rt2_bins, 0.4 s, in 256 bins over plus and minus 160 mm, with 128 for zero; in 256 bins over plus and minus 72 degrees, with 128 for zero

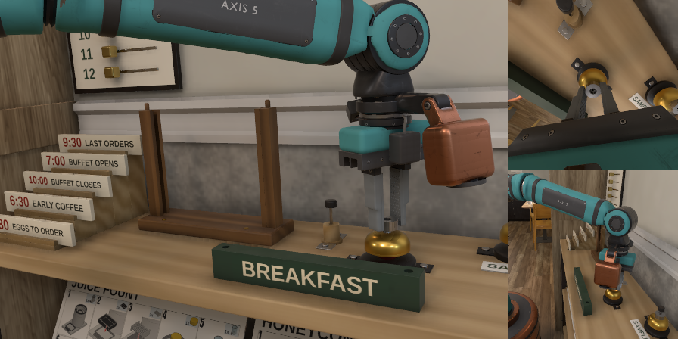R 721 -298 924, 0 -1 -100, 95 -31 0, 26. Camera 151 -645 1129, 68 70 -20, 71 -71 -7

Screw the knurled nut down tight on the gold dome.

0 128 128 128 128 128 47 254
